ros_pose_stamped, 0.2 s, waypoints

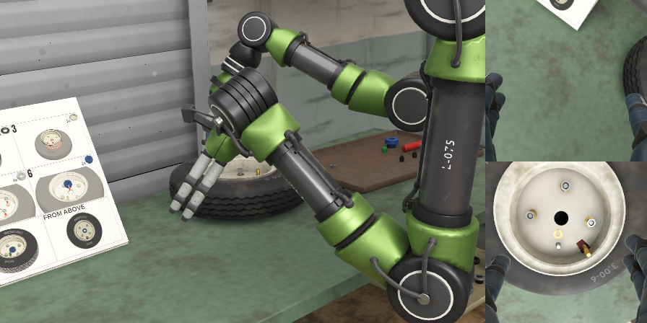R 694 47 136, -4 -6 -100, -54 -84 7, 123, tips 0 -71 146, 12 70 147, -12 70 147. L 499 298 152, 58 10 -81, 43 -88 20, 126, tips 0 75 146, 12 -74 146, -12 -74 146. Base. Camera -339 933 505, 72 -63 -29, -66 -75 -4
right_pose: {position: {x: 0.6943, y: 0.0469, z: 0.1364}, orientation: {x: 0.958, y: -0.284, z: -0.009, w: 0.035}}
right_gripper: {position: 0.1234}
right_thumb: {thumb_x: 0.0000, thumb_y: -0.0708, thumb_z: 0.1458}
right_index: {index_x: 0.0115, index_y: 0.0698, index_z: 0.1471}
right_middle: {middle_x: -0.0115, middle_y: 0.0695, middle_z: 0.1473}
left_pose: {position: {x: 0.4995, y: 0.2977, z: 0.1516}, orientation: {x: 0.920, y: 0.245, z: 0.306, w: 0.029}}
left_gripper: {position: 0.1261}
left_thumb: {thumb_x: 0.0000, thumb_y: 0.0748, thumb_z: 0.1456}
left_index: {index_x: 0.0115, index_y: -0.0741, index_z: 0.1464}
left_middle: {middle_x: -0.0115, middle_y: -0.0739, middle_z: 0.1465}
base: {forward: 0.0000, left: 0.0000, turn_left: 0.000}

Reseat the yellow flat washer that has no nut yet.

right_pose: {position: {x: 0.6947, y: 0.0473, z: 0.1329}, orientation: {x: 0.958, y: -0.284, z: -0.008, w: 0.032}}
right_gripper: {position: 0.1051}
right_thumb: {thumb_x: 0.0000, thumb_y: -0.0593, thumb_z: 0.1452}
right_index: {index_x: 0.0115, index_y: 0.0592, index_z: 0.1465}
right_middle: {middle_x: -0.0115, middle_y: 0.0592, middle_z: 0.1466}
left_pose: {position: {x: 0.4995, y: 0.2978, z: 0.1516}, orientation: {x: 0.920, y: 0.245, z: 0.306, w: 0.029}}
left_thumb: {thumb_x: 0.0000, thumb_y: 0.0741, thumb_z: 0.1459}
left_index: {index_x: 0.0115, index_y: -0.0737, index_z: 0.1463}
left_middle: {middle_x: -0.0115, middle_y: -0.0734, middle_z: 0.1468}
